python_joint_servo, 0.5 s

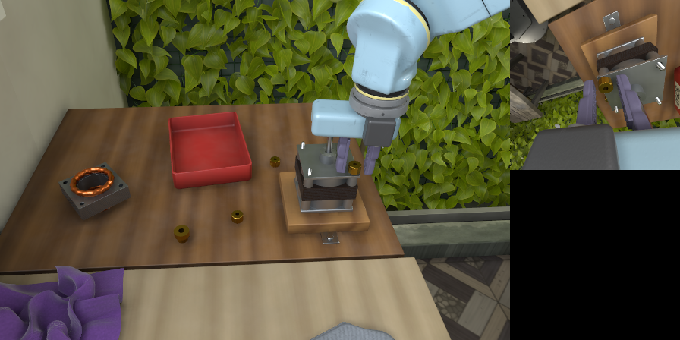R joints 29 18 -2 110 -15 60 -129, 440 -226 107, 0 0 -100, 99 -15 0, 26. Torso joints 366. Camera 618 214 463, -5 -77 -63, -100 6 1
arm.servo_j([0.513, 0.321, -0.032, 1.920, -0.267, 1.056, -2.254])
arm.gripper.move(0.026)
torso.move(0.366)

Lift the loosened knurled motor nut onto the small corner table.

arm.servo_j([0.321, 0.331, -0.235, 1.914, -0.194, 1.062, -1.264])
